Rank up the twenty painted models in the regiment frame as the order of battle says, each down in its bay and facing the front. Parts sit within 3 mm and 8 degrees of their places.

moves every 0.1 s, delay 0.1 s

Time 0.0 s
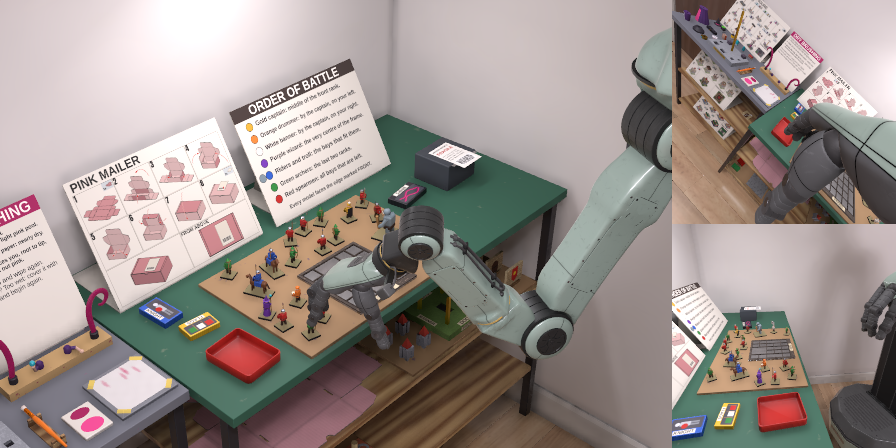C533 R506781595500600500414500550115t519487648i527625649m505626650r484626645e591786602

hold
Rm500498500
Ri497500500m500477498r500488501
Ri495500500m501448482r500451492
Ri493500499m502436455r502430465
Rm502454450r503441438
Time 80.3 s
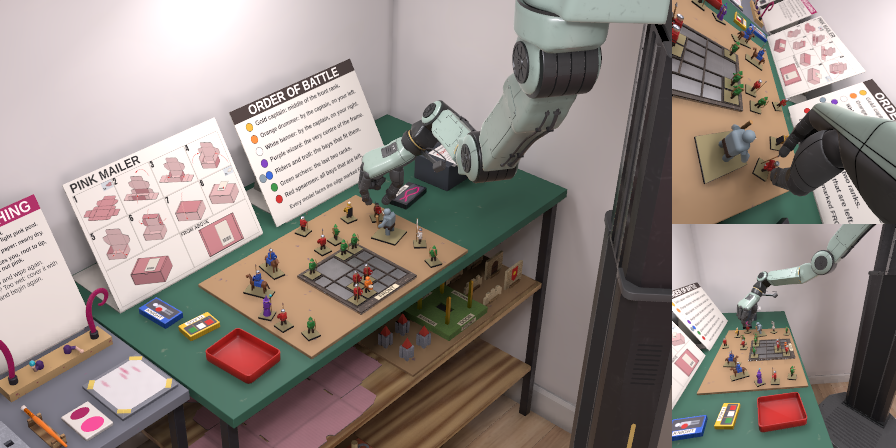C533 R526825770490598519401492489009t519536649i521577650m508552589r487548580e577747687

R500506499
hold
R500500500
hold
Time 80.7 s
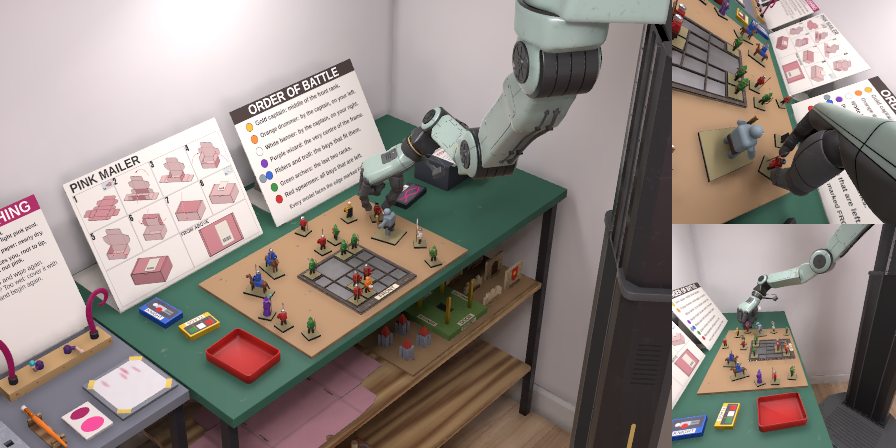C533 R526828770490598519401492489009t519536649i521577650m508552589r487548580e577746688

hold
Rt500504500i500496500
Rt500505500i500495500
Rt500505500i501495500
Rt500505500i501494500
Rt500505500i501495500
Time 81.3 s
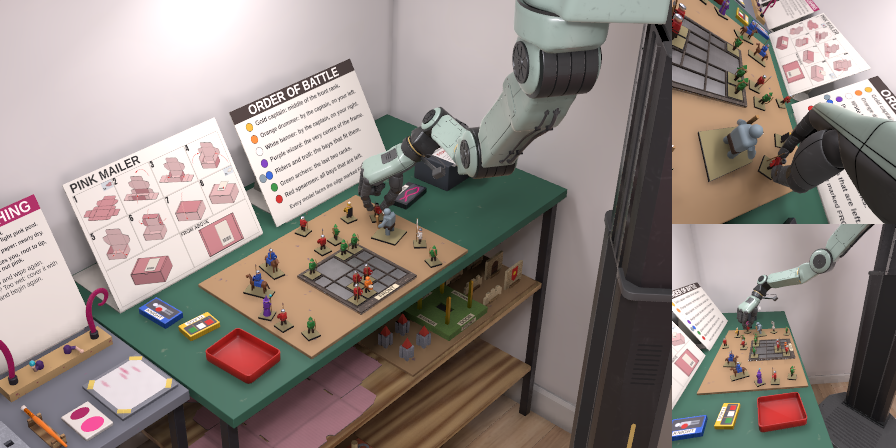C533 R526828770490598519401492489003t520540649i521572650m508552589r487548580e577746688

Rt500501499i500498499
Rt501505498i501495498m500500499r500500499
Rt501509497i501491497m500500496r500500496
Rt501510497i501490497
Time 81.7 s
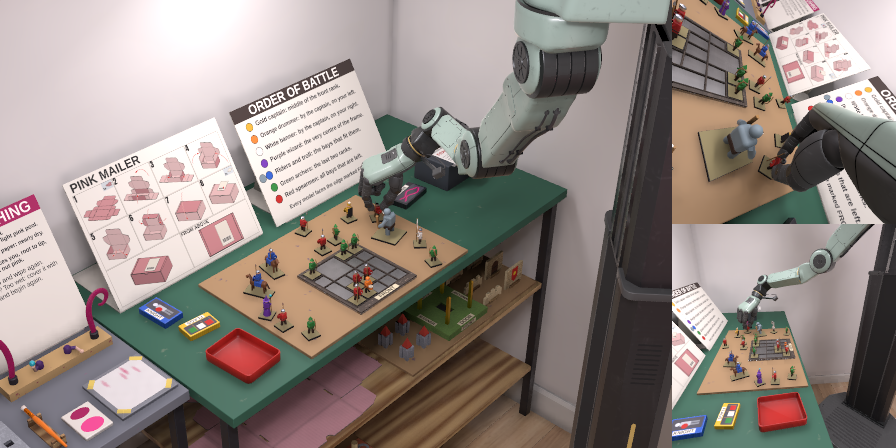C533 R526828770490598519401492489001t520541649i522570650m508552589r487548580e577746688

Rt501510497m500500496r500500496
R500495500m500500496r500500497
R500487500t501510497m500500496r500500497
R500475498m500500496r500501497
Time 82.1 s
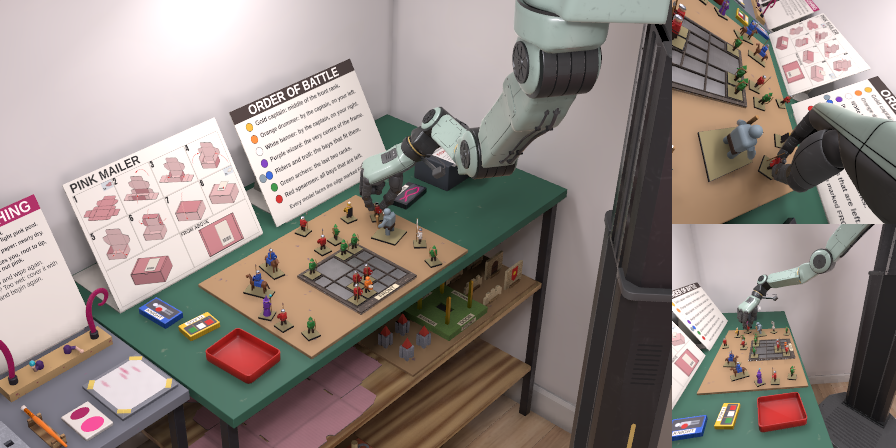C533 R526828770490598519401492489000t520542648i521570650m508552584r487548574e577746688

R500464496500499500500m500500496r500501497
R499461488500496500500
R499465474500492500500m500500497r500501497
R499475460500488500500
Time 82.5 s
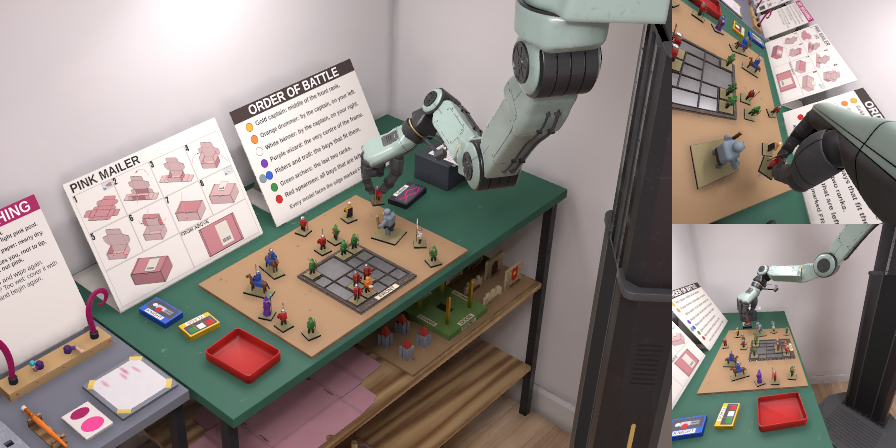C533 R526814768490597520401492486000t520542648i521570650m508552579r487549571e578750682

R499488449499485500500m500501498r500501498
R498498442499483500500
R498503440499482500500m500501499r500502499
R499510440499482500500
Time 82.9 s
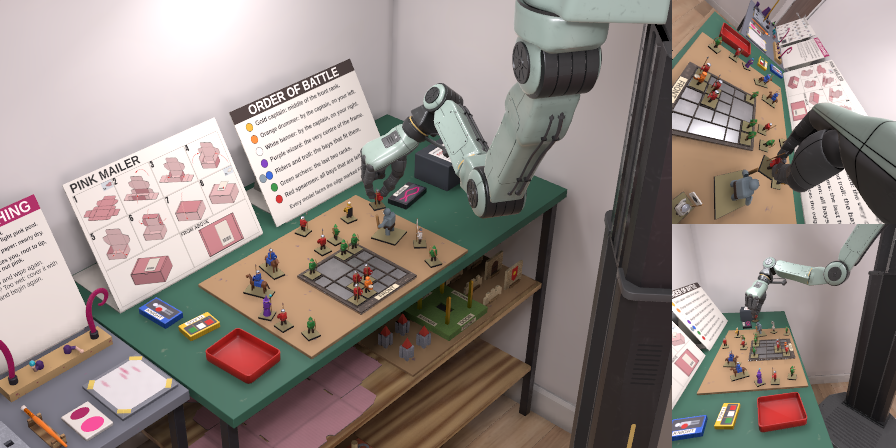C533 R525807747486597518406493466000t520542648i521570650m508553577r487550568e580759668

R499520441499482500500
R498528444499483500500
R498533452498485500500
R499531465499489500500
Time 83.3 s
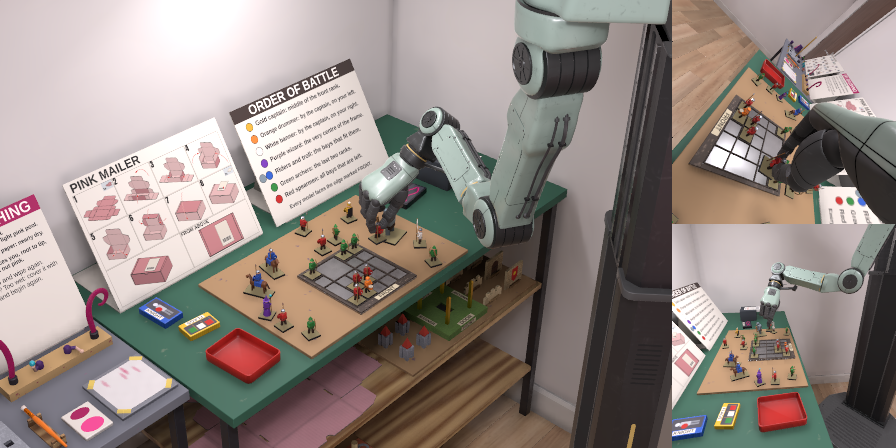C533 R524814722482597514418493443001t520542648i521570650m508554576r487552568e581765653

R500522481499494500500
R500512493
R500504498
hold
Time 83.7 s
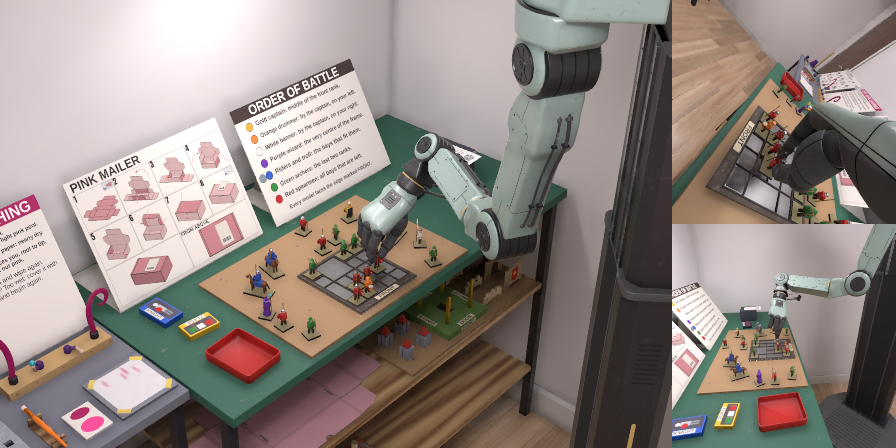C533 R524824711481598511425493435001t520542648i521570650m508554576r487552568e582766648

hold
R500500500
R500501500500499500500
R500504500
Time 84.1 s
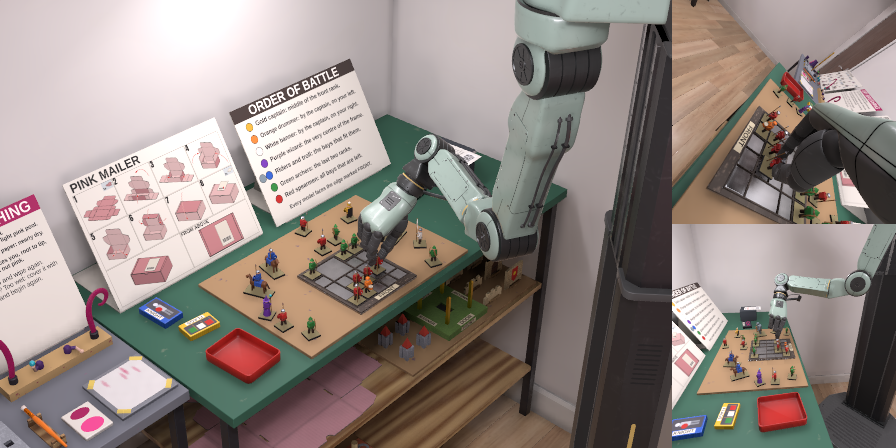C533 R524825711481598511425492435001t520542648i521570650m508554576r487552568e582767648

R500506501
R500506500
R501504500
R501502500
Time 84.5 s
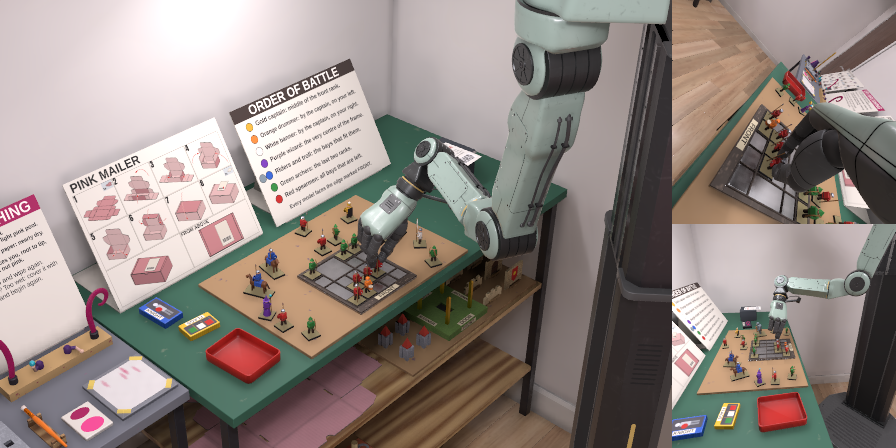C533 R524827711481598511425492434001t520542648i521570650m508554576r487552568e582766648

hold
hold
R500500500500499500500t501505499i501495499
Rt500501500i500499500
Rt500499500i500501500
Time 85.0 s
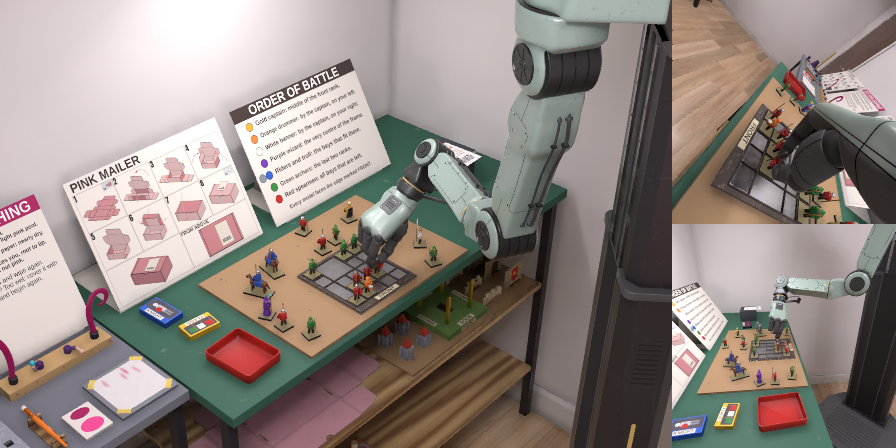C533 R524827711481598510426492434001t520542648i521570650m508554576r487552568e582766648

hold
Rt500499500i500501500
Rt500499500
R500498500
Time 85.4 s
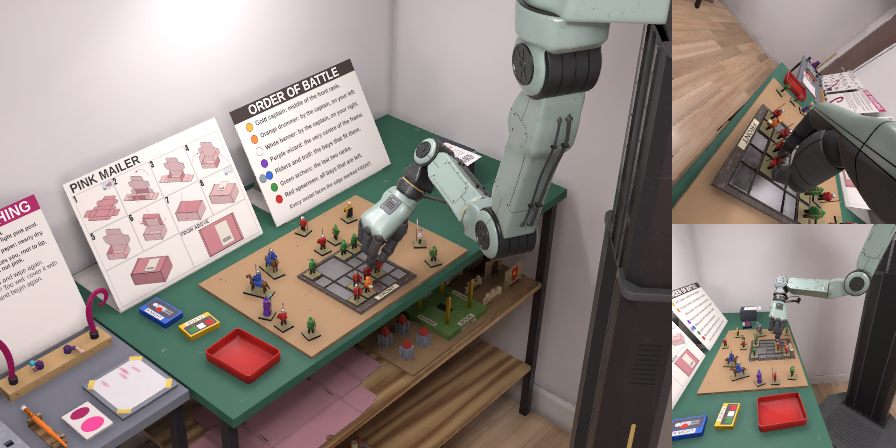C533 R524827711481598510426492433003t519540649i521572651m508554576r487552568e582766648

R500492500t500496499i499504499
R499485501t500497500
R493480505m500500502r500499503
R485479511500501500500m500501505r500497507
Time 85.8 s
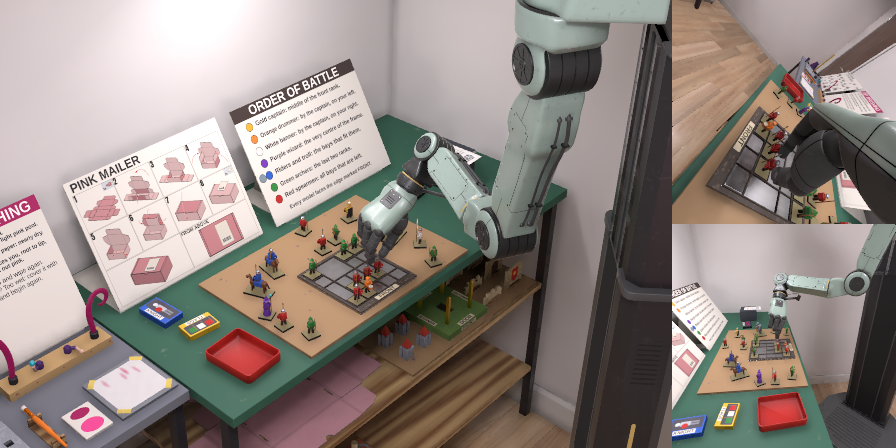C533 R524823712481598511426492433008t519537648i521575650m508554576r487552568e582766648

R473487522500503500500m500499505r500497508
R462496531500504500500m500499508r500498507
R456499536500504500500m500500505r500499505
R455500536500504500500m499501504
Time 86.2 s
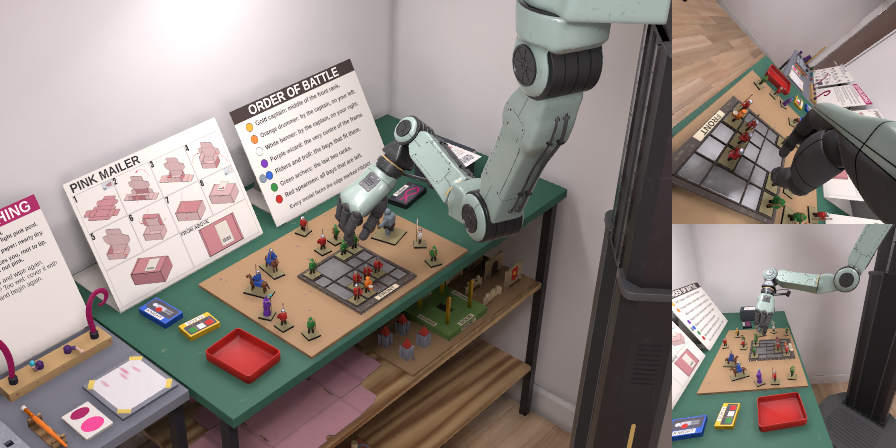C533 R510818723481598511423493437009t519537649i521576650m508553584r487548577e576763658

R460500531500504500500m499500503r500500502
R468499525501503501500m500500502
R481501516501502501500m500500502
R492504507m500500502
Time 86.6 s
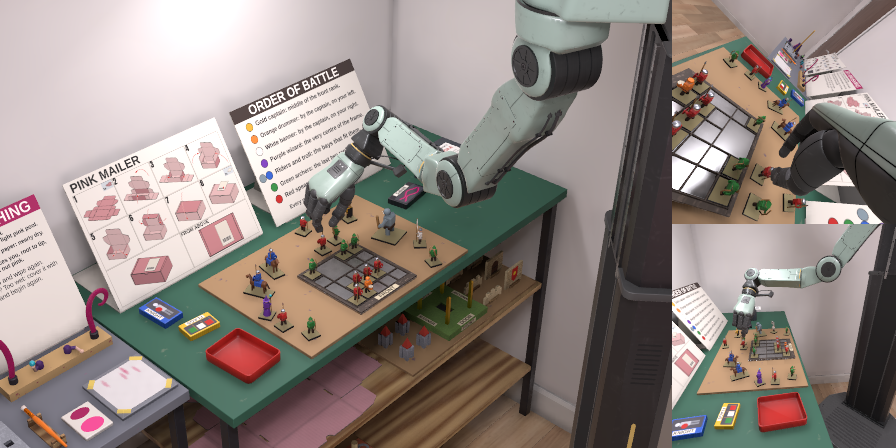C533 R495818736482598512420492440009t519537649i521576650m508553587r487548579e565753674

hold
R500501500
hold
hold
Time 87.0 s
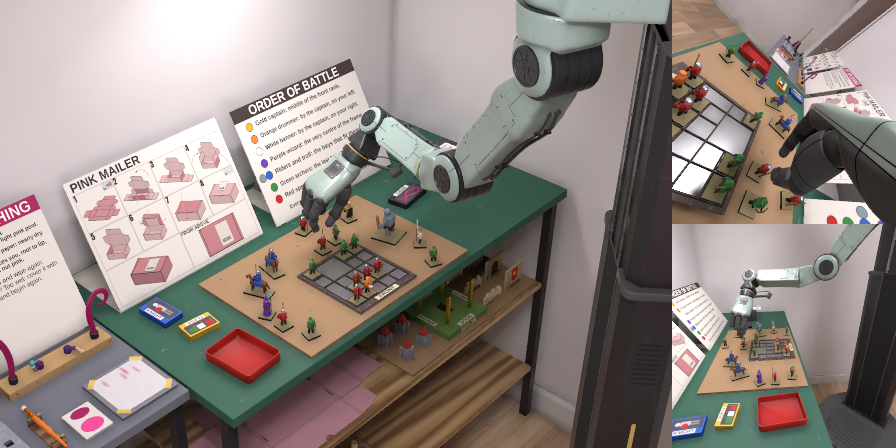C533 R494819736482598512420492441009t519537649i521576650m508553589r487548580e563751676

R500506500t500499500
R500513500
R500516500
R500516500
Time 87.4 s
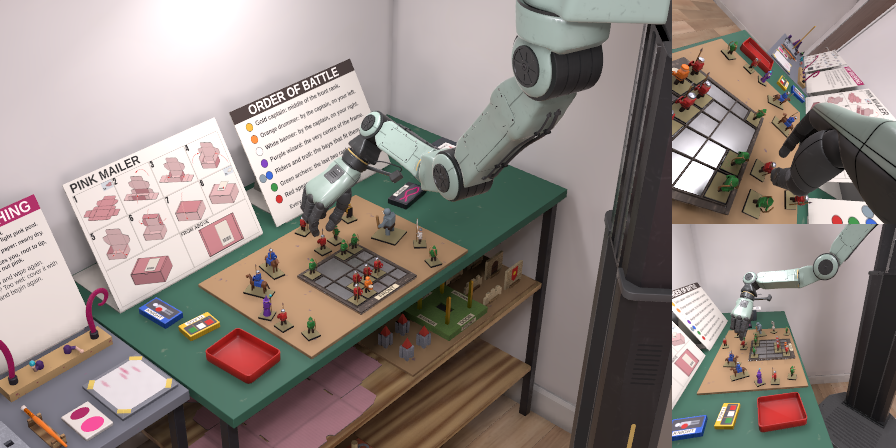C533 R494823737482598512420492441009t519536649i521576650m508553589r487548580e563751677

R500513500
R500509499
R500504500
R500501500
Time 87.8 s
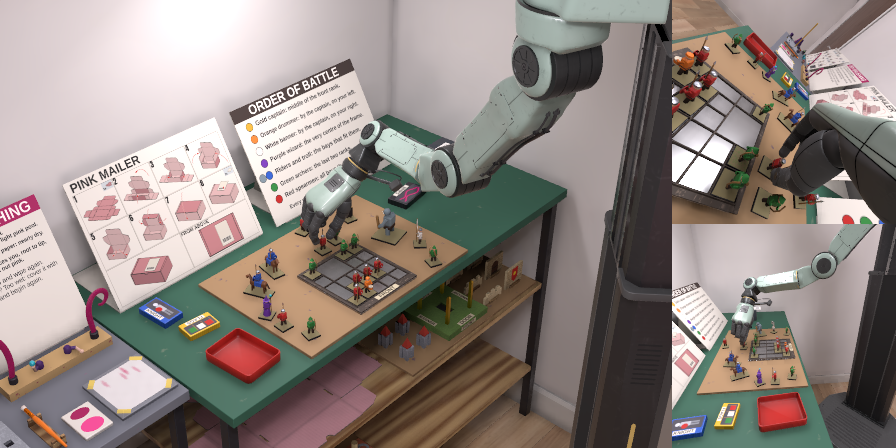C533 R494828736482598512420492441010t519536649i521576650m508553589r487548580e563749678

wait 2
Rt500504500i500498500
Rt500505500i500497501
Rt500505500
Rt500505500i500495500
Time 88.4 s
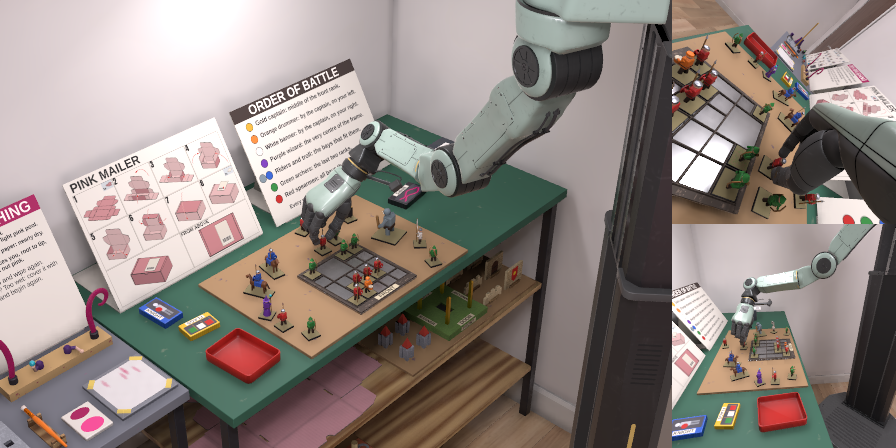C533 R494828737482598512420492441006t519539649i521575650m508553589r487548580e562749678

Rt500504500i501493500
Rt500502500
Rt501503499i501496499
Rt501507498i501493497m500499498r500500498
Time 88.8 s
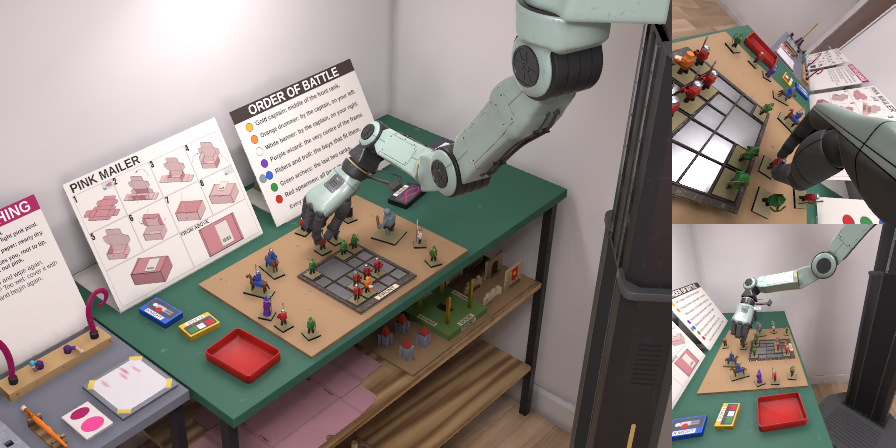C533 R494828737482598512420492441001t519541649i521571651m508553589r487548580e562749678

Rt501511496i501490496m500500496r500500496
hold
R500496500500501500500t501511497i502489497m500500496r500500496
R500488499500502500500m500500496r500500497
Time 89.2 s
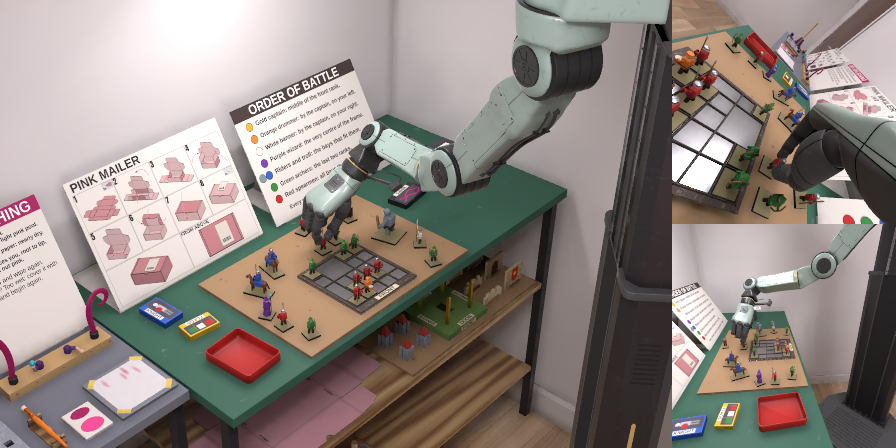C533 R494828737482598512420492441000t519542648i521570650m508553586r487548576e562749678

R501480498500505500500r500500497
R503476497500510500500m500500496r500501497
R504473496500513500500
R504474495500516500500m500500496r500501497
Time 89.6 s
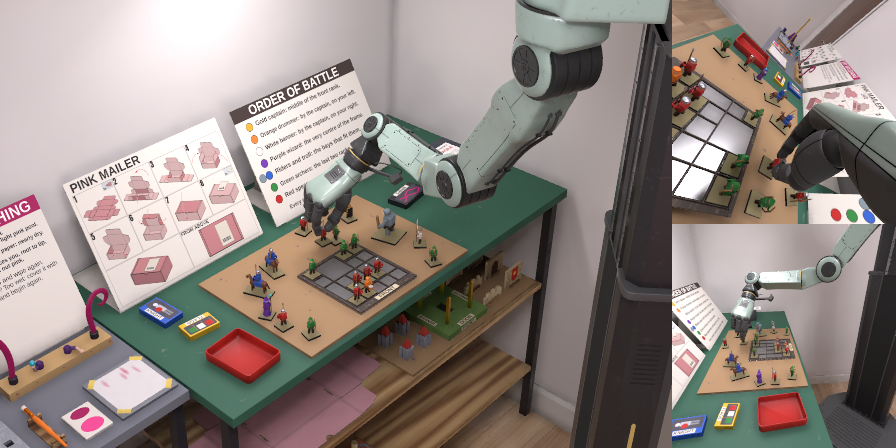C533 R494820736483598514415493448000t519542649i522570651m508553581r487549572e565754672

R505478495500522500500
R507483493500527500500m500501497r500501497
R508489492500530500500
R508496492500533500500
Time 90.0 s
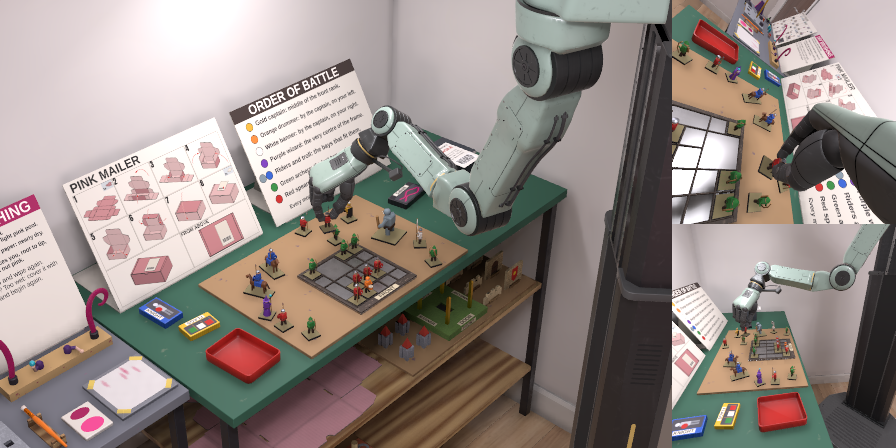C533 R497811734489598518403493478000t519542649i522570651m508553577r487550569e571762659

R508500492501533500500t502511497m500500499r500502499
R507501492501531500500
R507501493501529500500
R506501494500528500500
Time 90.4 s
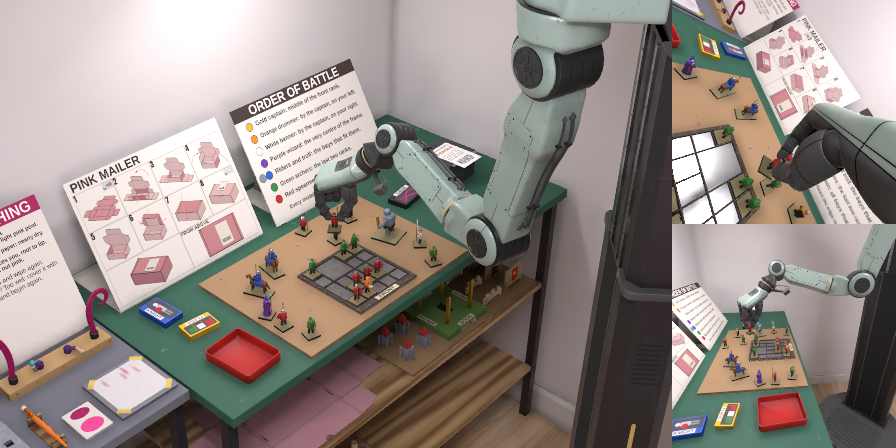C533 R501809730499598522404493526000t519542649i522570651m508554576r487552567e577767643

R506501494500527500500
R506500494501527500500
R506500495501527500500
R506501494500527499500
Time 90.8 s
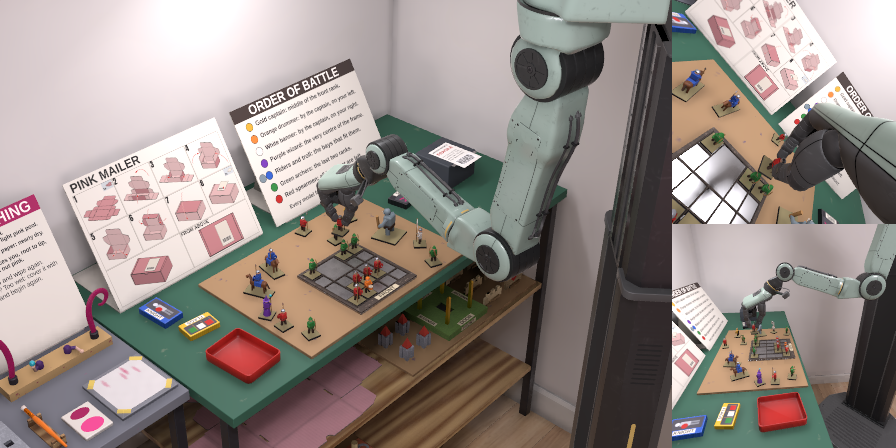C533 R504809728507598520423492563000t520543649i522570651m508554576r487552567e580769635

R506500494500527500500
R507499495501528500500
R508500494500531499500
R508500494500534499500
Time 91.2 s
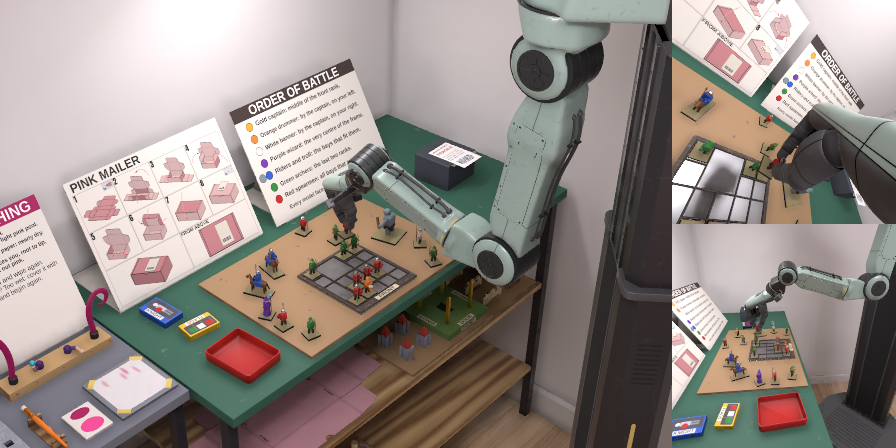C533 R507809725515598516456492589000t520543649i522570651m508554576r487552567e579769633

R508500494500535499500
R508500494499535499500
R508501493499535499500
R509503493499535499500
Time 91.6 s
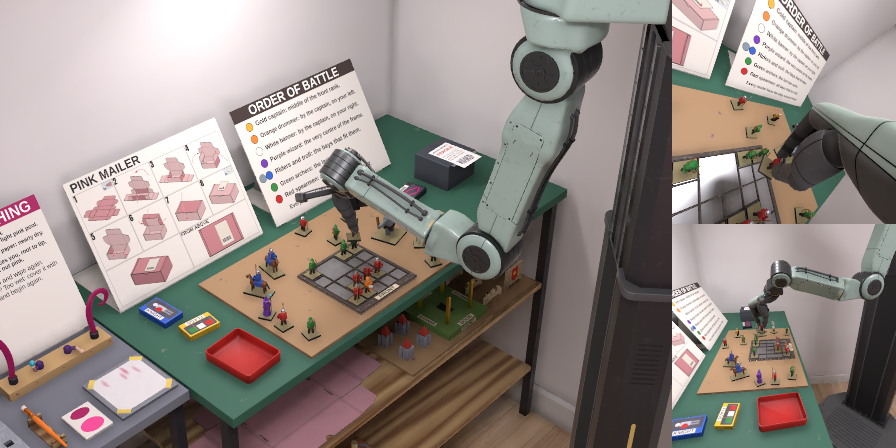C533 R511809722521598507506492599000t520543649i522570651m508554576r487552567e571767637

R510509494499535499500
R509517494499534500500
R508525495499530499500
R507530496499525499500
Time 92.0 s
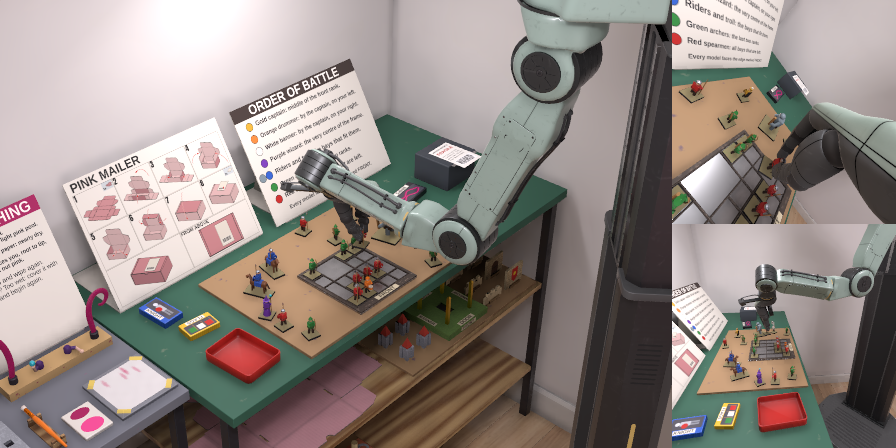C533 R515813719521598496556492583000t520543649i522570651m508554576r487552567e560763644

R505524497499516500500
R503515498499507500500
R501507499
hold
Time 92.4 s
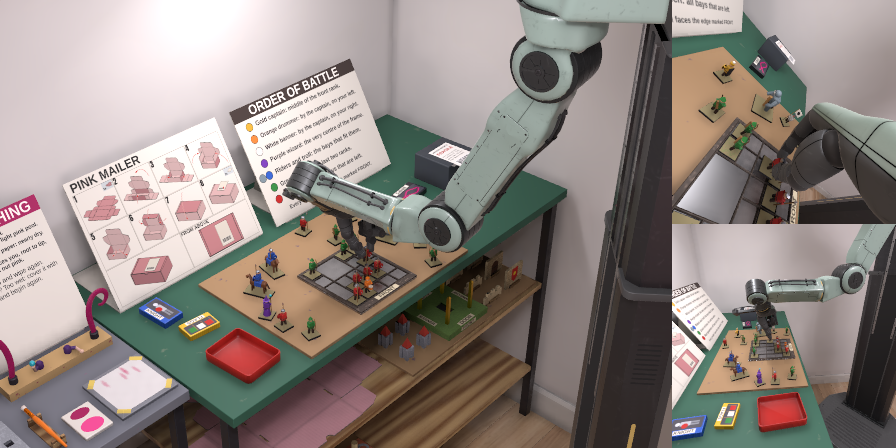C533 R518824717520598490575492566000t520543649i522570651m508554576r487552567e555760649

hold
R499503500
R499506500
R500507500500501500500
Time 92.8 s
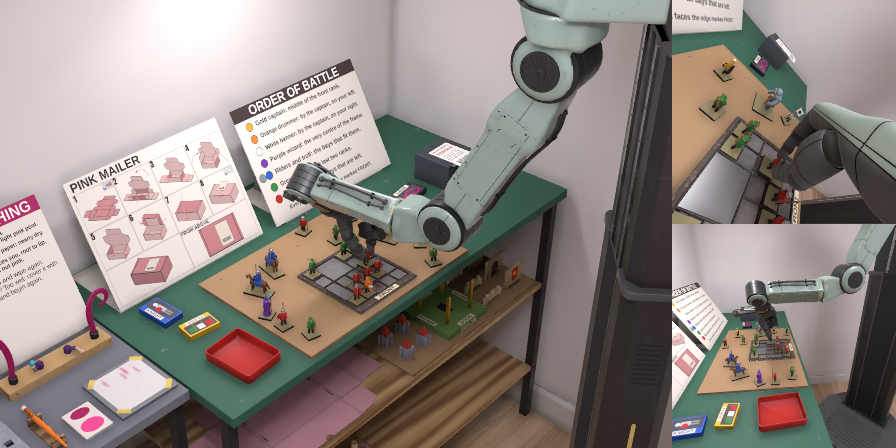C533 R518825717520597489575492566000t520543649i522570651m508554576r487552567e555760649

R500506500
R500503500
R500501500
hold
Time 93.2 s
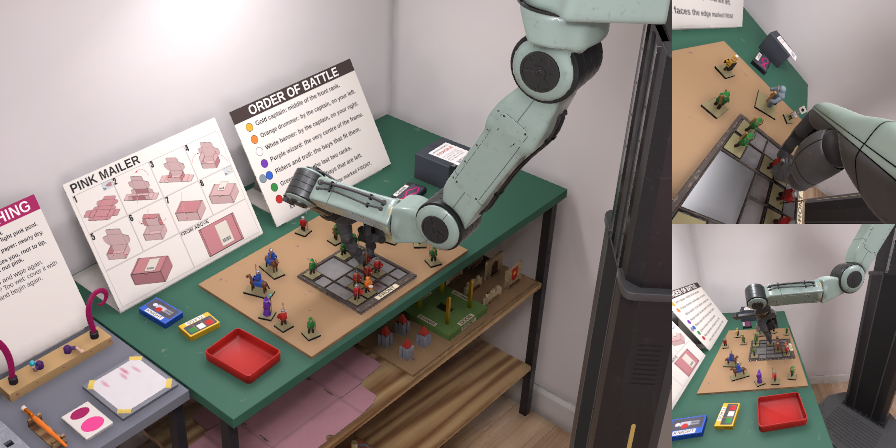C533 R517827717520597489576492565000t519543649i522570651m508554576r487552567e554760650

hold
R500501500500499500500t501505498i500495498
Rt501500500i500499500
R500501500500499500500t500499500i500501500
hold
Rt500499500i500501500
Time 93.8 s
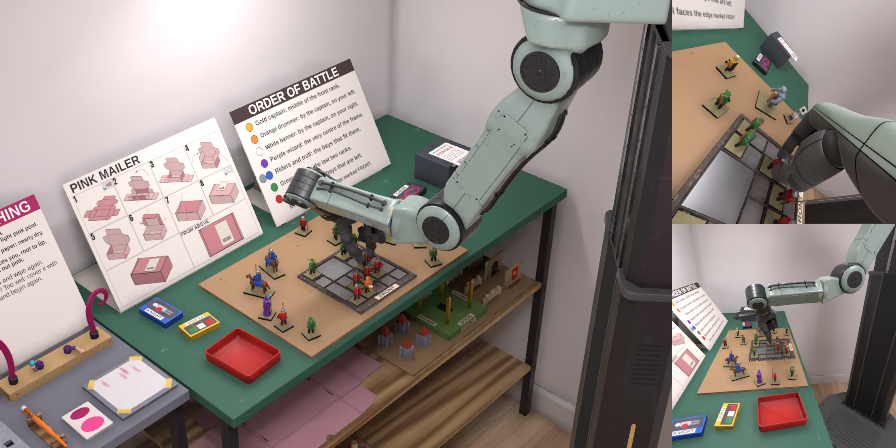C533 R517827717520597490575492566002t519541649i521571651m508554576r487552567e554760649

Rt500499500i500501500
Rt500495500i499505500
Rt500499500i500502500
R500495500t500498500i499503500m500499503r500498503
R500487500t500498500i499502499m500500505r500497507
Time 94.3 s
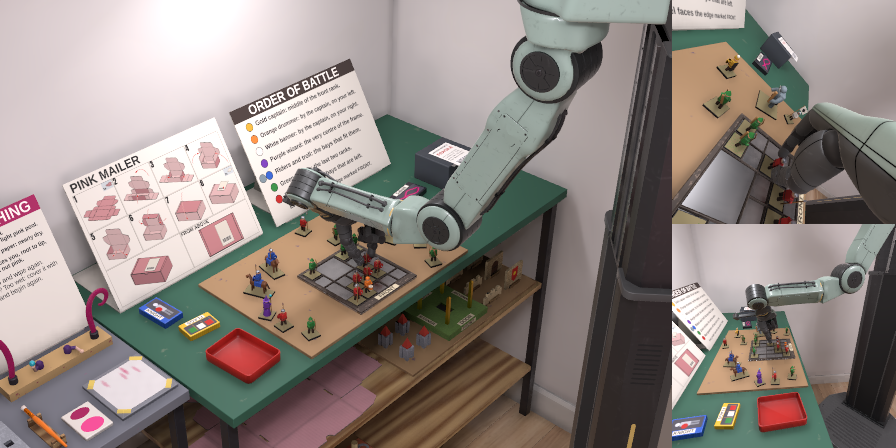C533 R517827717520597490575492566008t519538649i521575651m508554576r487552567e554760649

R499480505501500501500m500499509r500497508
R499478512503501503500m500499508r500498508
R498483524507503507500m500501505r500499506
R497492538511504511500m500500503
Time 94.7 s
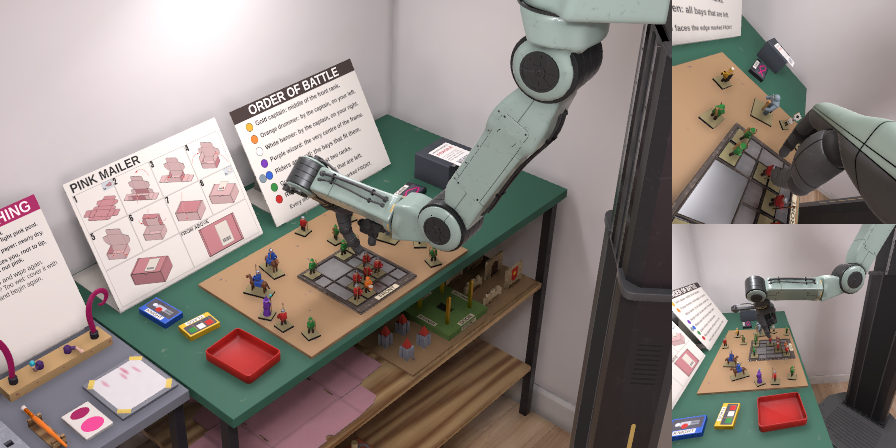C533 R517820720517598492575492566010t519536649i521577650m508552584r487548576e555760649

R496498548513505513500m500500503
R496500552515506513500m500500502
R495500553516505513500m500500502
R495501552517505513500
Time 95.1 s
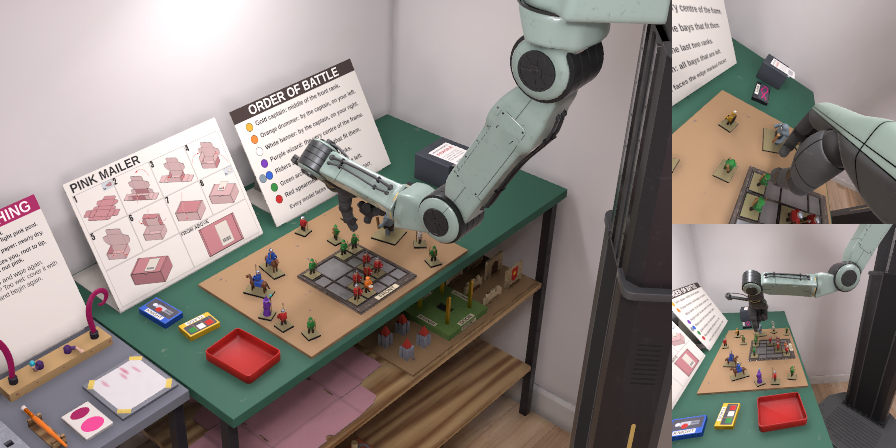C533 R515818740500600509581495558010t519536649i521577650m508553588r487548579e556759655

R495501547516505512500
R495502540514504511500
R497505527510503508500
R498509513
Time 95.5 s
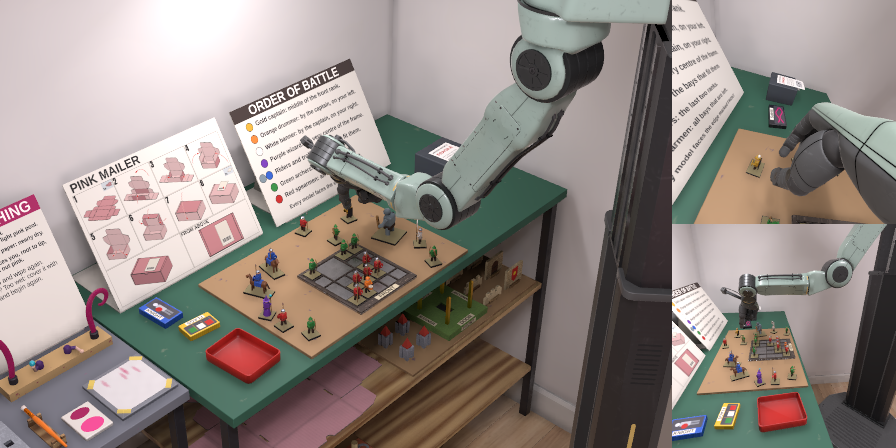C533 R512818762484594532586497551010t519536649i521577650m508552589r487548579e555756662

R499508504502500501500
R500503501
hold
hold
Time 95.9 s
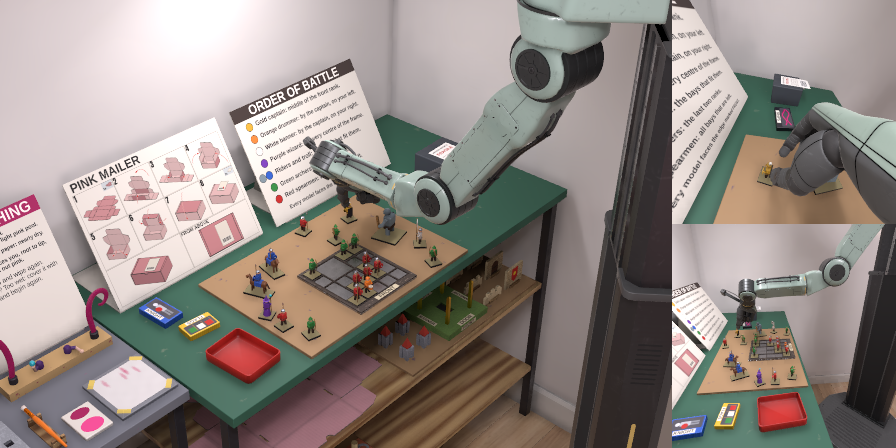C533 R512821766482592536586498550010t519536649i521577650m508552589r487548579e554755663

R498505503
R496510505
R496513506
R496514506
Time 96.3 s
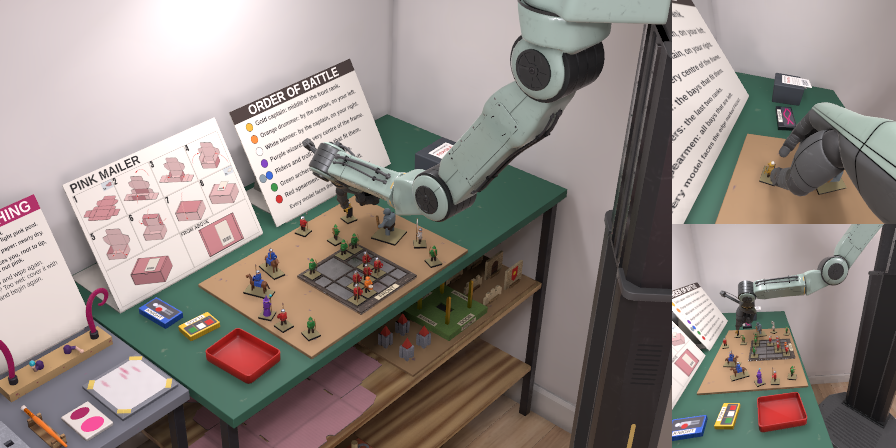C533 R511823767482591536586497550010t519536649i521577650m508552589r487548579e553753665

R496511505
R498507503
R499503501
hold
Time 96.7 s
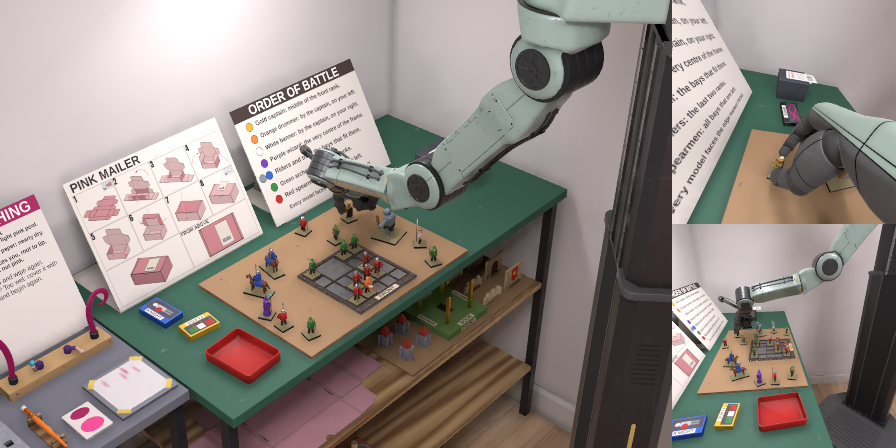C533 R509828769482591536586497550010t519536649i521577650m508552589r487548579e549750669

hold
Rt500502500i500499500
Rt500506500i500495500
hold
Rt500505500i500495500
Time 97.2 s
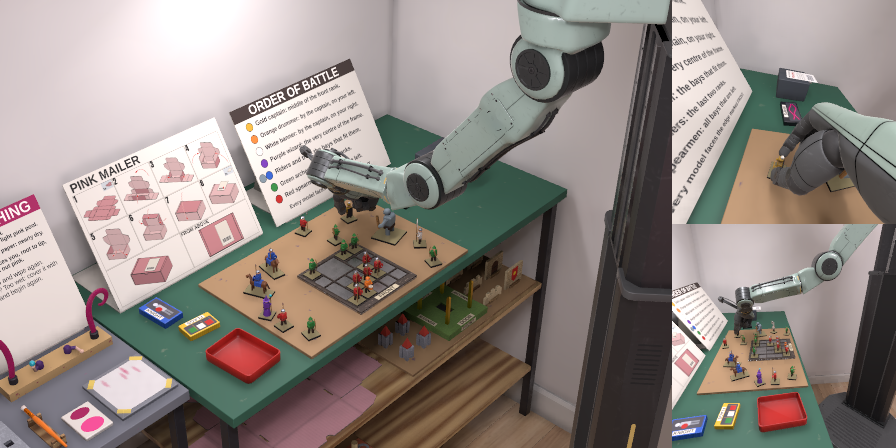C533 R509828769482591536586497550007t519538649i521576650m508552589r487548579e549750669

Rt500505500i500495500
Rt501500500i500495500
Rt501503499i501497499
Rt501507497i501493497m500500497r500501498
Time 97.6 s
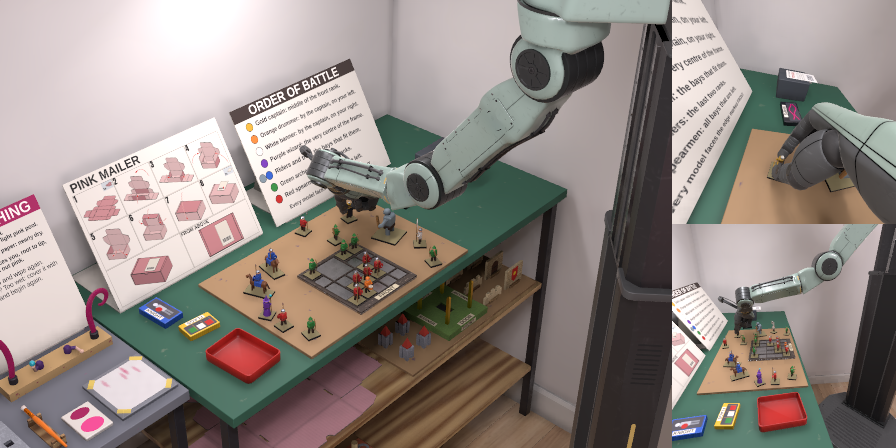C533 R509828769482591536586497550001t519542649i521571651m508553589r487548579e549750669

R500499500t501512496i502491496m500500496r500500496
R500492499500499500500
R501484498500497500500m500500496r500500497
R502480495500493500500m500500496r500500497
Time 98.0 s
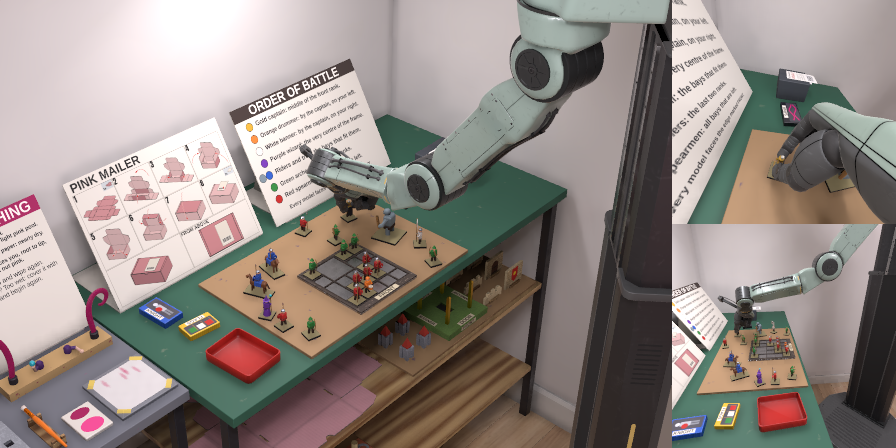C533 R509827769481591536586497551000t519543648i522570650m508553586r487548576e550750668

R503478493500490500500m500500496r500500497
R503477491500488500500m500500496r500501497
R503477490500486500500m500500496r500501497
R504481487500481500500
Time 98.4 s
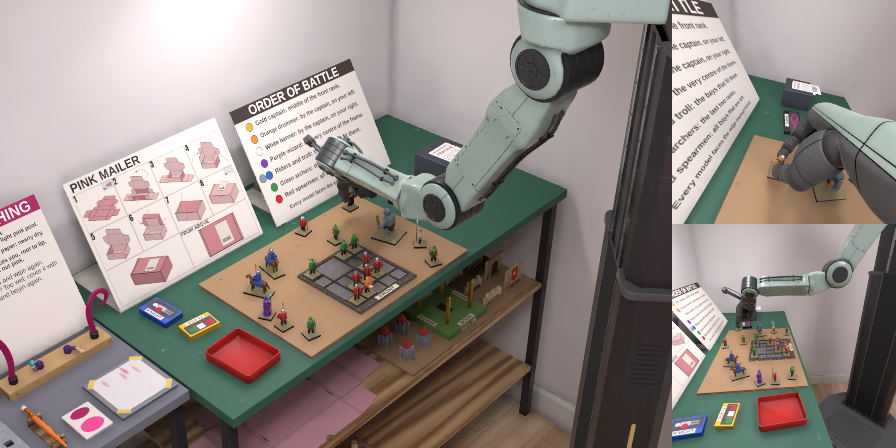C533 R510817766477592533578498562000t519543648i522570650m508553581r487549572e558757660

R506485485500476500500m500501497r500501497
R507489483500474501500
R506494482501473501500
R505499482501473500500m500500499r500502499
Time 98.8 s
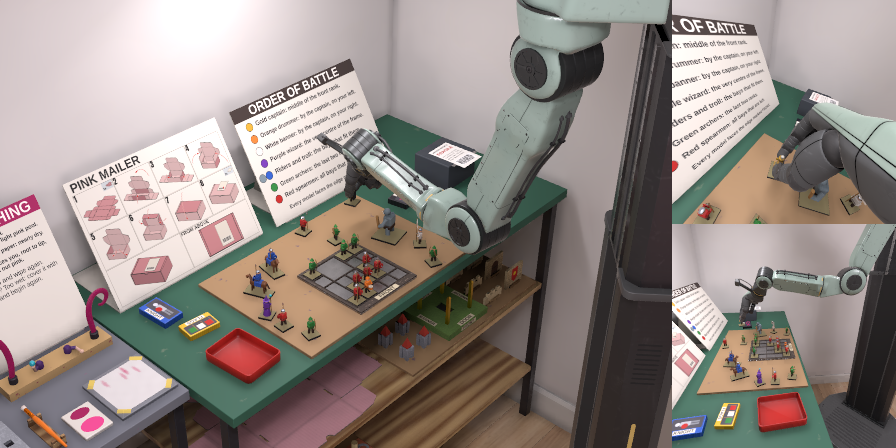C533 R512810759467592523553498585000t519543648i522570650m508554577r487550569e570764650

R505500483500474500500
R505500484500474501500
R505501484500475501500
R505501484500475500500
